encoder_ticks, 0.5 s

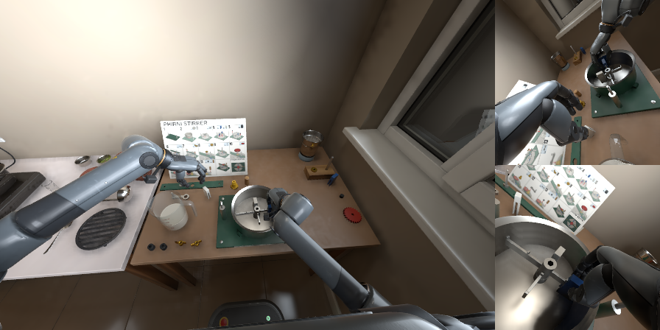R joints -5 26 -34 119 -4 -64 38, 480 -136 77, 6 3 -100, 99 11 6, 17, tips 17 29 123, 25 63 125, 6 63 125, -14 42 57. L joints 30 64 -33 117 82 -61 -20, 531 168 206, 0 -1 -100, -42 91 -1, 34, tips 16 -21 124, 26 -72 125, 6 -72 125, -13 -41 66. Torso joints 702. Base. Head -4 46. Camera 130 -6 698, 69 -5 -72, -7 -100 0
1986,2345,1657,3401,2000,1314,2478,17,17,29,123,25,63,125,6,63,125,-14,42,57,2385,2773,1668,3374,2985,1354,1816,34,16,-21,124,26,-72,125,6,-72,125,-13,-41,66,702,0,0,2048,2001,2571

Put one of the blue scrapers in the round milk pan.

2002,2353,1677,3457,2031,1250,2463,19,17,30,123,25,65,125,6,65,125,-14,41,61,2387,2718,1637,3293,2912,1412,1849,34,17,-22,124,26,-71,125,6,-72,125,-13,-41,66,702,0,0,2048,2000,2571
